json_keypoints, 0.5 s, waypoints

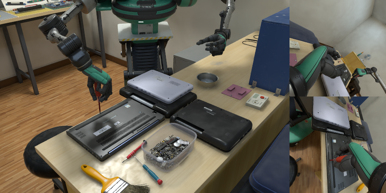R 530 -229 89, 8 -16 -98, -8 98 -17, 9, tips 15 33 124, 24 59 125, 5 56 125, -10 43 56, -22 42 51. L 363 211 207, 36 -93 -2, -93 -36 -3, 42, tips 15 -18 124, 23 -75 126, 6 -75 125, -10 -40 66, -21 -39 60. Base. Camera 1373 -137 584, -85 8 -51, 11 99 -2
{"right": {"points": [521.2, -209.7, 206.7, 531.4, -243.8, 91.1, 529.0, -214.9, 86.1], "thumb": [15.0, 32.9, 124.3], "index": [23.5, 58.6, 125.4], "middle": [5.4, 55.9, 124.9], "ring": [-9.8, 43.5, 55.8], "little": [-21.6, 42.3, 50.5]}, "left": {"points": [318.9, 323.1, 209.3, 334.0, 200.2, 205.8, 391.5, 222.7, 207.8], "thumb": [14.5, -18.1, 124.5], "index": [23.2, -74.8, 125.6], "middle": [5.9, -74.9, 125.4], "ring": [-10.2, -40.4, 66.1], "little": [-21.4, -38.8, 59.6]}, "base": [0.0, 0.0, 0.000]}

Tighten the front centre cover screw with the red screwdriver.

{"right": {"points": [522.8, -209.4, 203.3, 528.6, -240.1, 87.0, 529.6, -219.9, 83.6], "thumb": [16.5, 48.8, 119.2], "index": [21.8, 49.0, 122.1], "middle": [5.5, 52.5, 123.8], "ring": [-9.9, 43.6, 55.7], "little": [-21.2, 42.4, 50.5]}, "left": {"points": [319.4, 322.9, 209.2, 334.3, 200.0, 205.7, 392.1, 222.6, 207.7], "thumb": [14.6, -18.2, 124.5], "index": [23.2, -74.9, 125.5], "middle": [5.9, -75.0, 125.4], "ring": [-10.2, -40.5, 65.6], "little": [-21.1, -38.8, 59.6]}}
